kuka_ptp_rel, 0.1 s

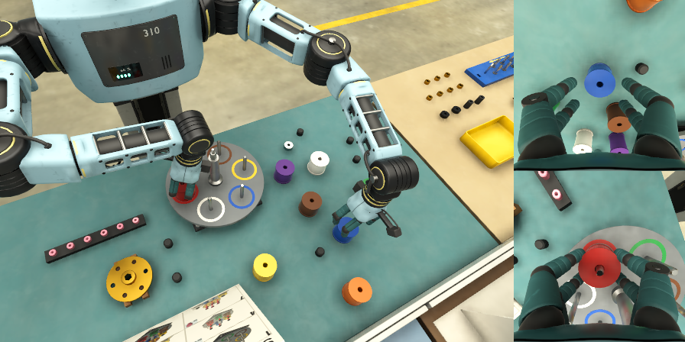R joints 92 12 -101 104 -84 90 121, 342 -6 92, -11 -19 -98, -87 50 0, 37, tips 19 -26 130, 19 27 130, -19 27 130, -19 -26 130. L joints 87 37 -96 48 -87 83 -78, 611 343 87, 0 0 -100, 0 -100 0, 60, tips 19 38 131, 19 -38 131, -19 -38 131, -19 38 131. Torso joints 731. Base. Camera 751 -51 783, -45 29 -84, 44 89 7

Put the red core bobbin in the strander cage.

R: PTP_REL {A1 0.05, A2 -0.03, A3 0.06, A4 0.01, A5 0.06, A6 0.05, A7 0.04}
R: GRIP(38.1)
R: SET_thumb({thumb_x 0.0, thumb_y -4.2, thumb_z 0.5})
R: SET_index({index_x 0.0, index_y 6.2, index_z 1.1})
R: SET_middle({middle_x 0.0, middle_y 6.2, middle_z 1.0})
R: SET_ring({ring_x 0.0, ring_y -5.7, ring_z 1.1})
L: PTP_REL {A1 -1.05, A2 -0.42, A3 -0.07, A4 -0.74, A5 -0.08, A6 -1.04, A7 -0.30}
L: GRIP(61.1)
